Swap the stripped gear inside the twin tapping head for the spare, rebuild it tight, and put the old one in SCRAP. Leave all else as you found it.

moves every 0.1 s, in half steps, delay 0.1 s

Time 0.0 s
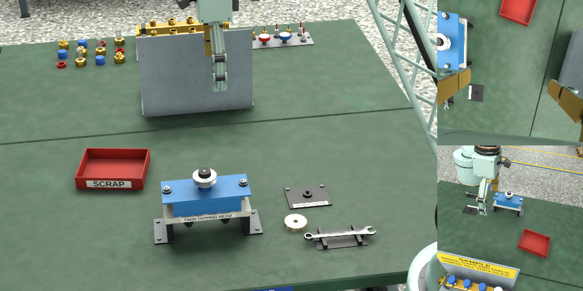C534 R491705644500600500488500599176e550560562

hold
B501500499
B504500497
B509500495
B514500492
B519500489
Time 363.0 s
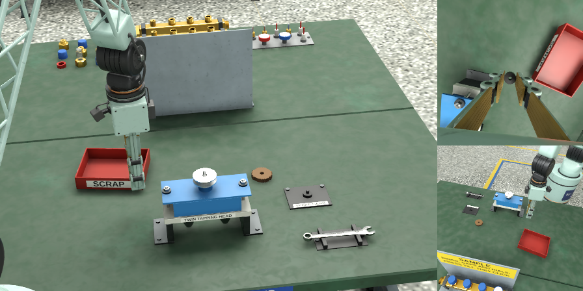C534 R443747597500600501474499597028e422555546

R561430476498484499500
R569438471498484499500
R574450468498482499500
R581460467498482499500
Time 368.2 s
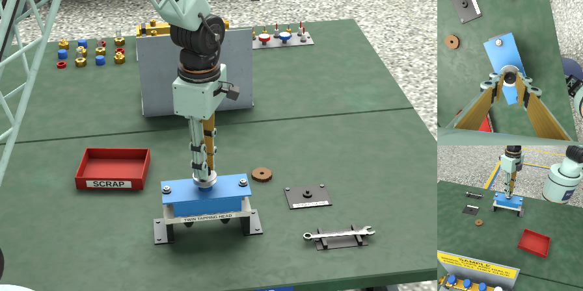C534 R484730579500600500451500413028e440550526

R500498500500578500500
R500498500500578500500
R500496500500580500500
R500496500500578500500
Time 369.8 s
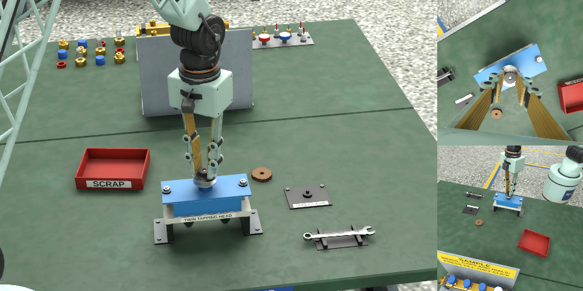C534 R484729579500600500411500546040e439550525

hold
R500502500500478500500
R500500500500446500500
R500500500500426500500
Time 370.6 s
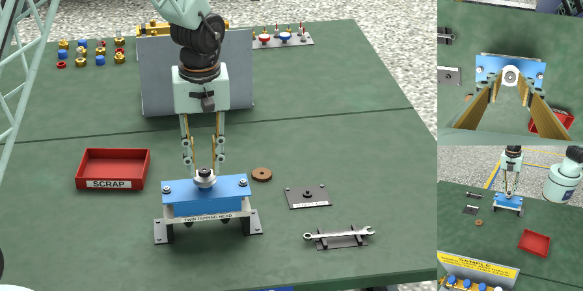C534 R484729580500600500403500475039e440550526

R500500500500420500500
R500500500500420500500
R500500500500420500500
R500500500500420500500
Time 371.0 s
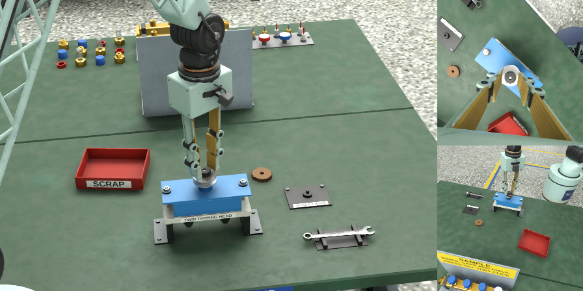C534 R484729579500600500436500424039e440550526

R500500500500420500500
R500500500500418500500
R500502500500418500500
R500502500500420500500
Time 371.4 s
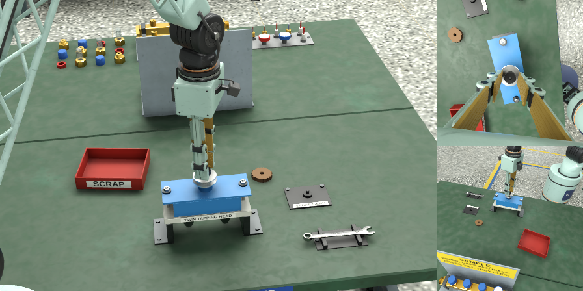C534 R484730580500600500492500400039e440550526

R500500500500420500500
R500500500500420500500
R500500500500420500500
R500500500500420500500
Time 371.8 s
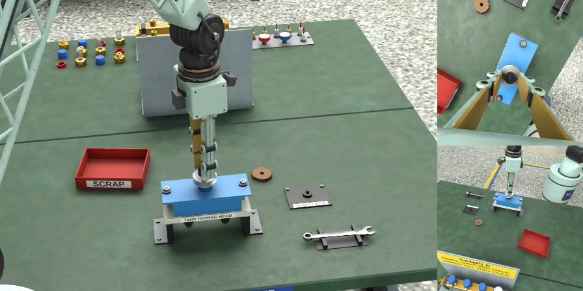C534 R484730580500600500551500414039e440550526

R500500500500420500500
R500500500500420500500
R500500500500420500500
R500500500500420500500
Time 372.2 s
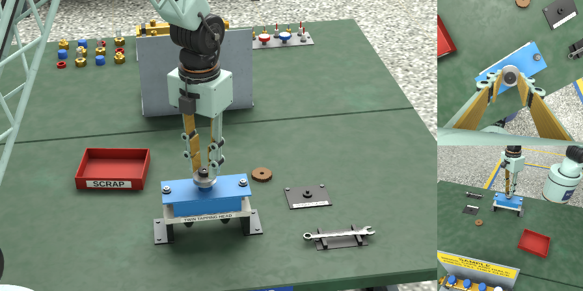C534 R484730580500600500591500459039e440550526

R500500500500420500500
R500502500500420500500
R500502500500418500500
R500500500500420500500
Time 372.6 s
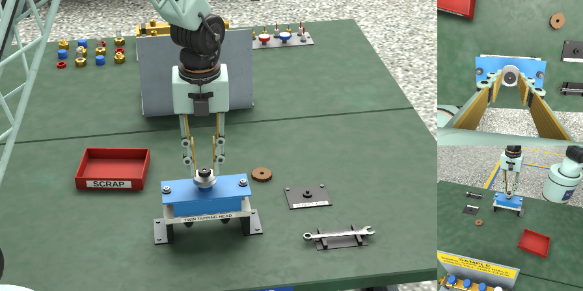C534 R484730580500600500598500520039e440550526

R500500500500420500500
R500500500500420500500
R500500500500420500500
R500500500500418500500
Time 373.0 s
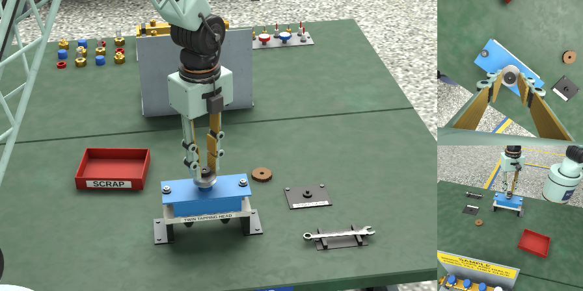C534 R484730580500600500568500573039e440550526

R500500500501420498500
R500500500500420500500
R498500499500430500500
R500502500500450500500
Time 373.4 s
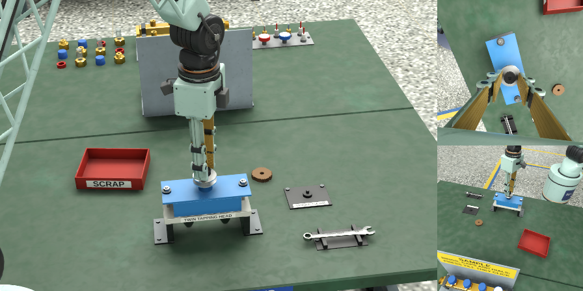C534 R484730580500600500514500599040e440550526

R500500500500472500500
R500500500500490500500
R500500500500498500500
R500500500500500500461
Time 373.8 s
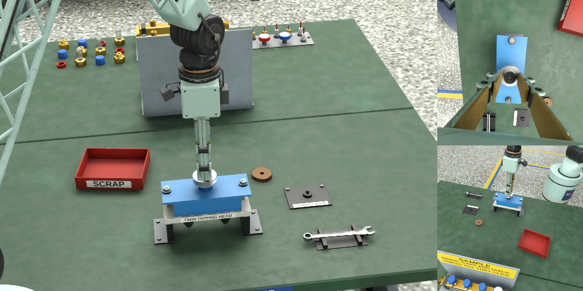C534 R484730580500600500496500600040e440550526

hold
hold
hold
hold
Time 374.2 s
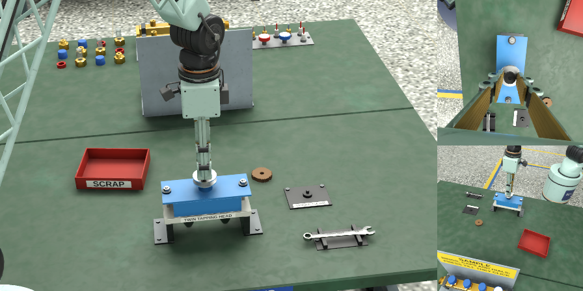C534 R484730579500600500496500600029e440550526

hold
hold
R500500500500522500500
R500500500500554500500
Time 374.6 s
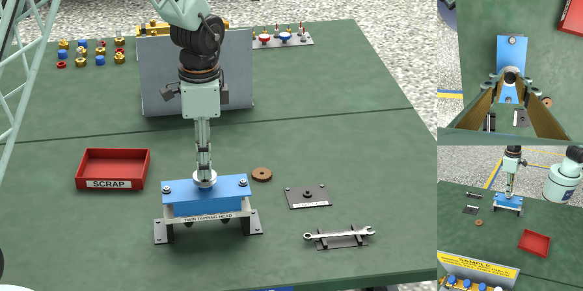C534 R484730579500600500498500600028e440550526

R500500500500574500500
R500500500500582500500
R500500500500580500500
R500500500500580500500
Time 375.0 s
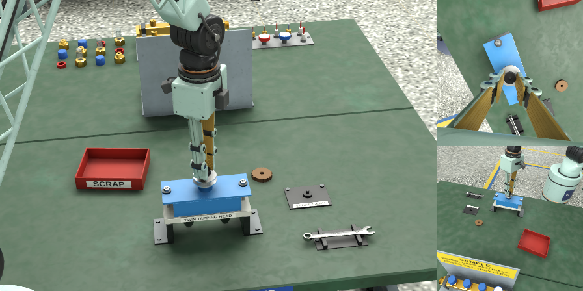C534 R484730579500600500552500586028e440550526

R500500500500580500500
R500500500500580500500
R500500500500580500500
R500500500500582500500
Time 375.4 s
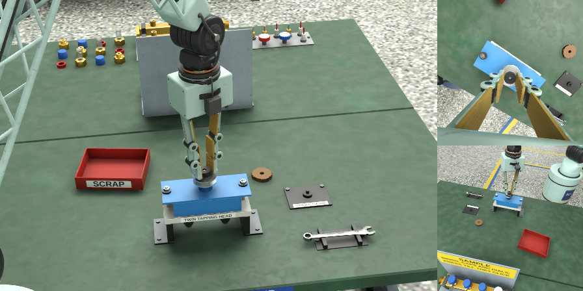C534 R484730579500600500592500540028e440550526

R500500500500580500500
R500500500500580500500
R500500500500580500500
R500500500500580500500
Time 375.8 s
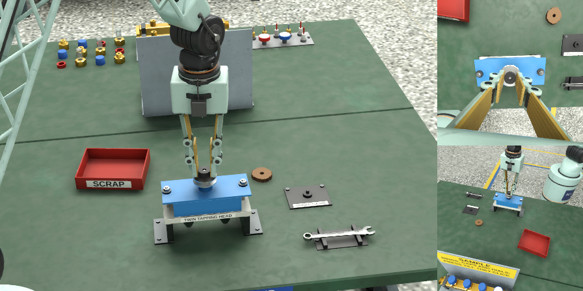C534 R484730579500600500598500480028e440550526

R500500500500582500500
R500500500500580500500
R500500500500580500500
R500500500500582500500
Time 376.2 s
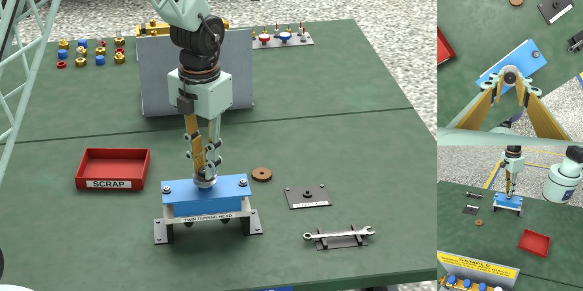C534 R484730579500600500568500427028e440550526

R500500500500580500500
R500500500500580500500
R500500500500580500500
R500500500500580500500
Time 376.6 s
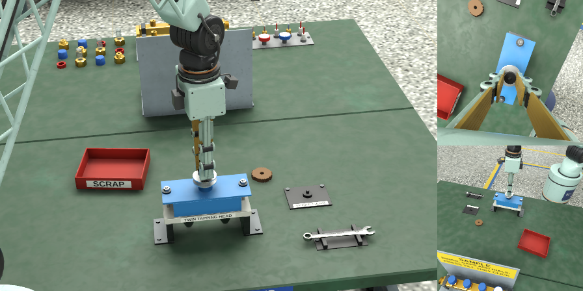C534 R484730579500600500513500401028e440550526

R500500500500580500500
R500500500500580500500
R500500500500580500500
R500500500500580500500
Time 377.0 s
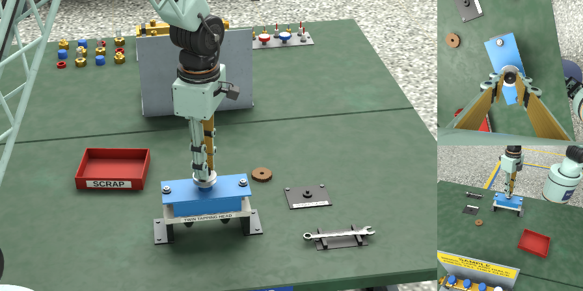C534 R484730579500600500453500412028e440550526

R499500502500580500500
R499500502500580500500
R500500500500582500500
R500500500500580500500
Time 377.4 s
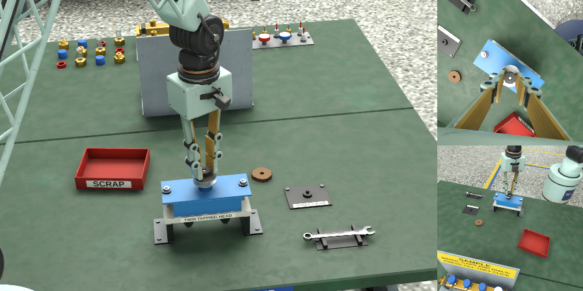C534 R484730579500600500411500455028e440550526

R500500500500580500500
R499500502500580500500
R500500500500580500500
R500500500500570500500
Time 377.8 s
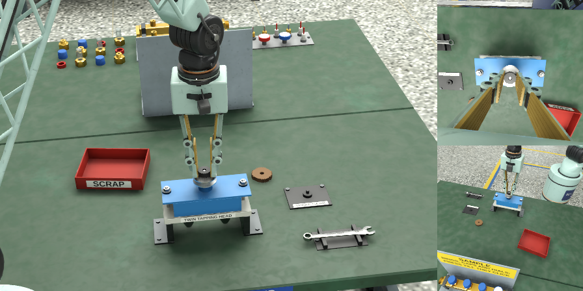C534 R484730579500600500401500515028e440550526

R500500500502550501500
R500500500500528500500
R500500500500512500500
hold
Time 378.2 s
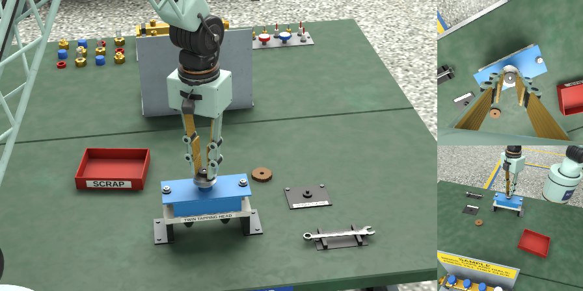C534 R484730579500600500411501546028e440550526

hold
R499500502500500500511
hold
hold
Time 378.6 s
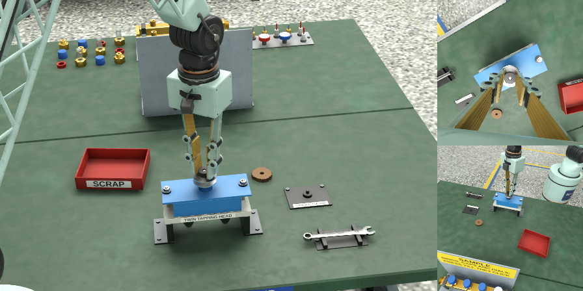C534 R484730579500600500412500547030e440550526

hold
R501500498500492500500
R500500500500462500500
R500500500500432500500
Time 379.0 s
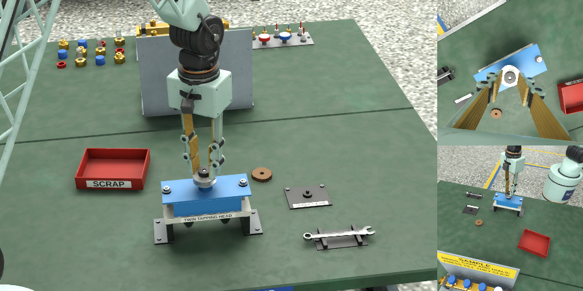C534 R484730580500600500409500541040e440550526

R500500500500420500500
R500500500500420500500
R500500500500420500500
R500500500500420500500
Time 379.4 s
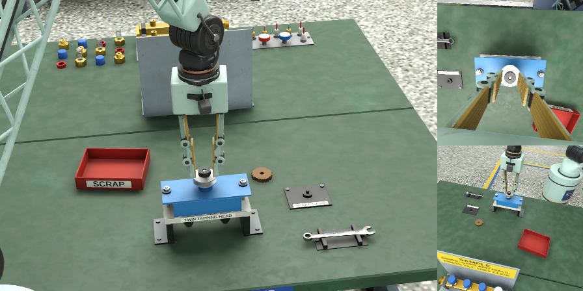C534 R484730580500600500402500483039e440550526

R500500500500420500500
R500500500500418500500
R500500500500420500500
R500500500500420500500
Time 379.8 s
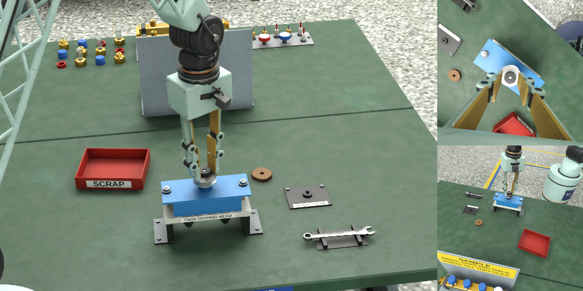C534 R484730580500600500430500428039e440550526

R500500500500420500500
R500500500500420500500
R501500498498418499500
R500500500498420499500
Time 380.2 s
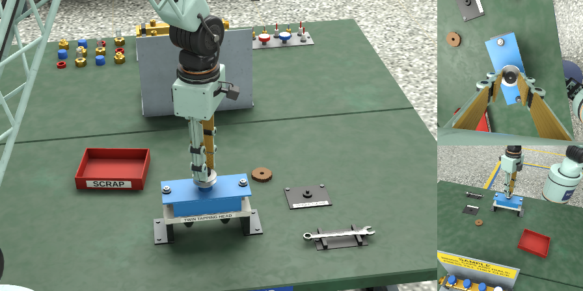C534 R484730580500600500484500401040e440550526

R500500500500420500500
R500500500500418500500
R500498500500420500500
R500500500500420500500
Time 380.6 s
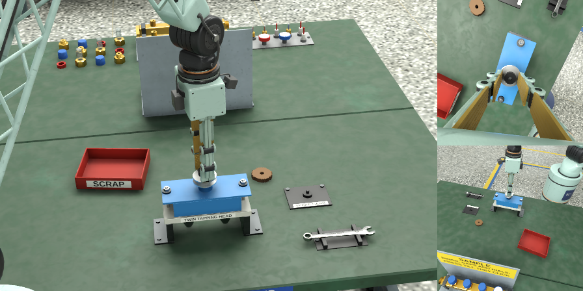C534 R484730580500600500545500411040e440550526

R500500500500420500500
R500500500500420500500
R500500500500420500500
R500500500500420500500
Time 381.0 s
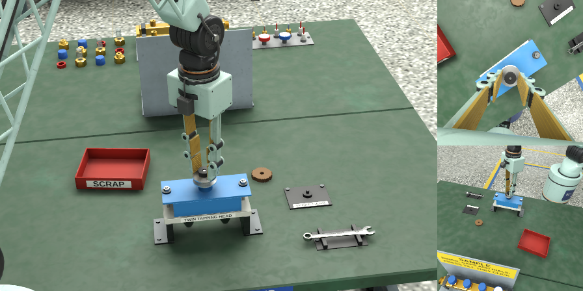C534 R484730580500600500588500453040e440550526

R500500500500420500500
R500500500500420500500
R500500500500420500500
R500500500500420500500
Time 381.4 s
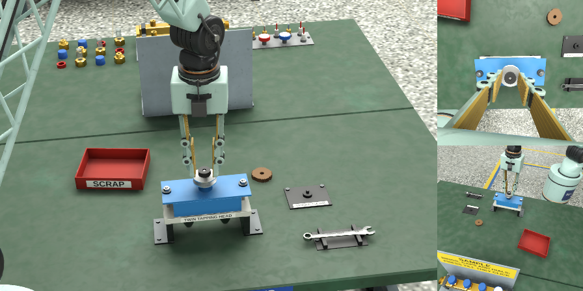C534 R484730580500600500599500512039e440550526

R500500500500420500500
R500500500500420500500
R500500500500420500500
R500500500500418500500
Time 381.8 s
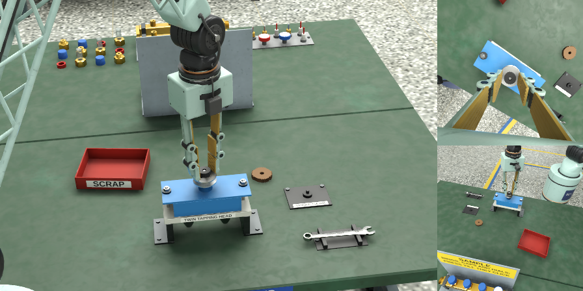C534 R484730580500600500574500567039e440550526

R500500500501420498500
R502500501501420498500
R500500500500424500500
R500500500500440500500
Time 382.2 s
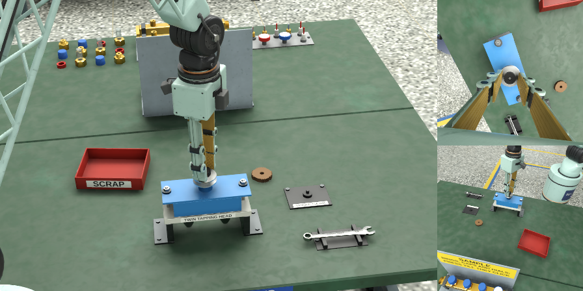C534 R484730580500600500521500598039e440550526

R500500500500460500500
R501500498500480500500
R500500500
hold
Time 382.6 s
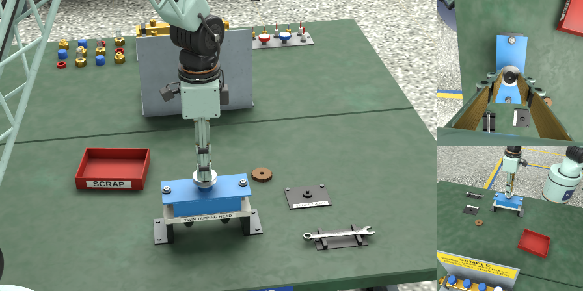C534 R484730580500600500495500600040e440550526

R500500500500502500460
hold
R500500500
hold
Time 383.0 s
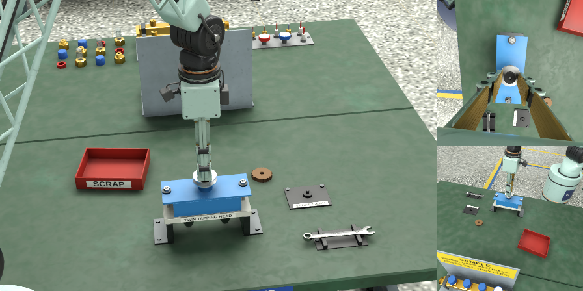C534 R484730579500600500496500600030e440550526

hold
hold
R500500500500508500500
R500500500500538500500
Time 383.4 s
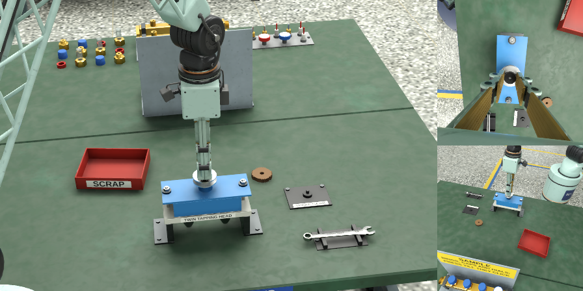C534 R484730579500600500497500600028e440550526

R500500500500566500500
R499500502500578500500
R499500502500580500500
R499500502500580500500
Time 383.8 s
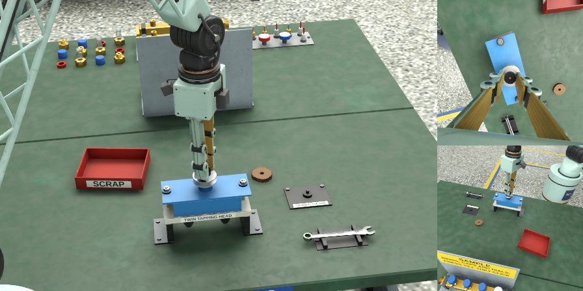C534 R484730579500600500544500590028e440550526

R499500502500582500500
R499500502500580500500
R499500502500580500500
R499500502500580500500
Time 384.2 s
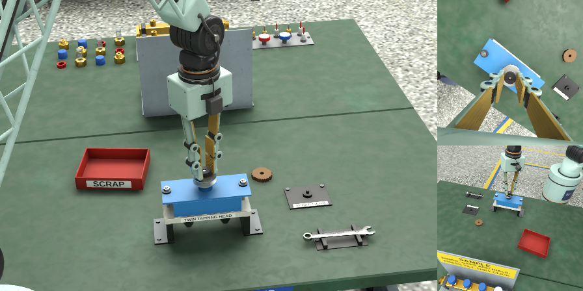C534 R484730579500600500588500547028e440550526

R499500502500582500500
R499500502500582500500
R499500502502580501500
R499500502502580501500
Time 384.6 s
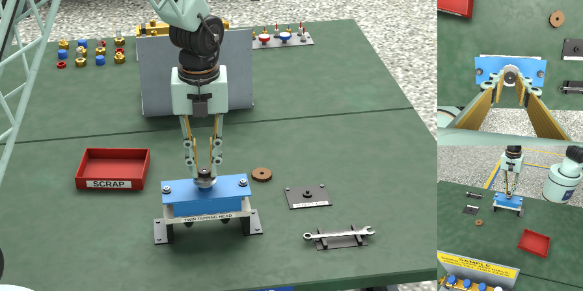C534 R484731579500600500599500487028e440550526

R499500502500580500500
R499500502500580500500
R499500502502580501500
R500500500500580500500
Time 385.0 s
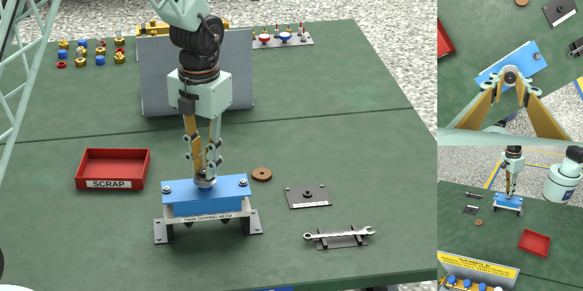C534 R484731579500600500574500432028e440550526

R502500501500582500500
R500500500502580501500
R499500502500580500500
R499500502500580500500
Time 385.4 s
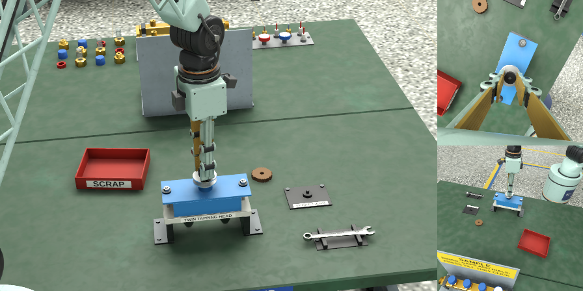C534 R484731579500600500521500402028e440550526

R500500500502580501500
R502500501500580500500
R500500500500582500500
R500500500500582500500
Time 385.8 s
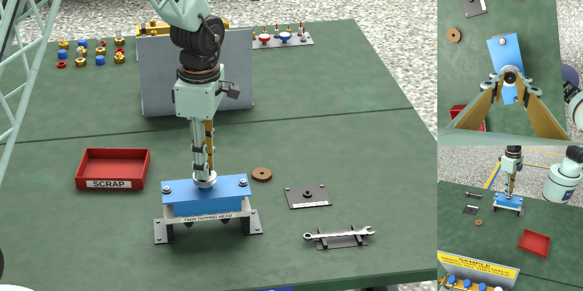C534 R484731579500600500460500408028e440550526

R500500500500580500500
R500500500500580500500
R500500500500580500500
R500500500500580500500
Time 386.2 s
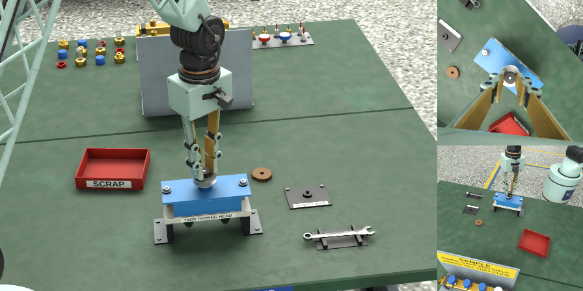C534 R484731579500600500414500448028e440551526

R500500500500580500500
R500500500500582500500
R500500500500582500500
R500500500500576500500
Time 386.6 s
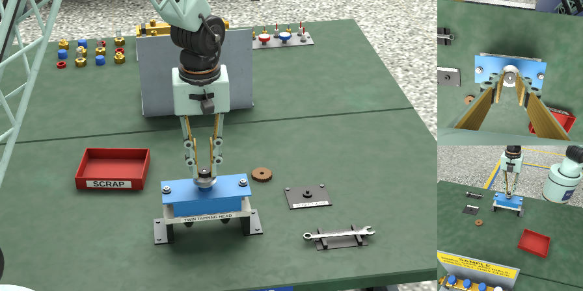C534 R484731579500600500400500508028e440551526

R500500500500558500500
R500500500500540500500
R500500500500522500500
hold
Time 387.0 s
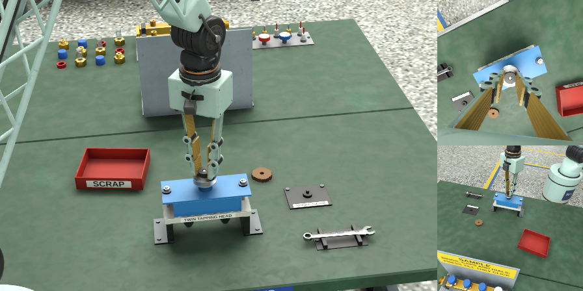C534 R484731579500600500411500546028e440551526

hold
R500498500500498500511
hold
hold
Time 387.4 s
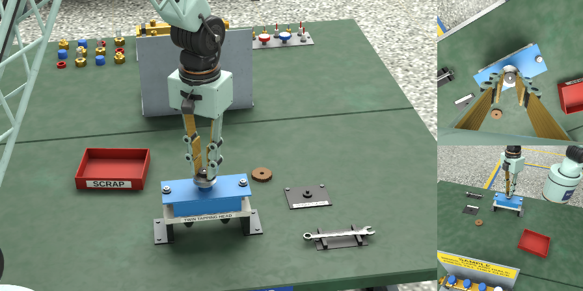C534 R484731579499600500411499546029e440551526

R500500500
R500500500500492500500
R500500500500462500500
R500500500501434498500
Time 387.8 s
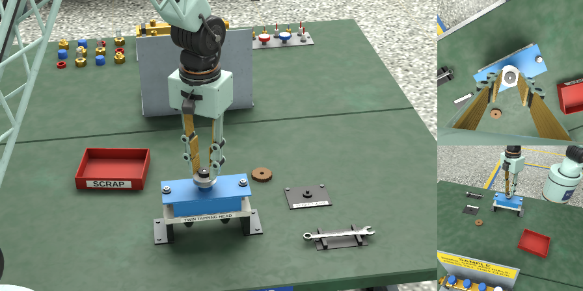C534 R484731580499600500409499541039e440550526

R500500500501422498500
R500500500500418500500
R500500500500418500500
R500502500500420500500
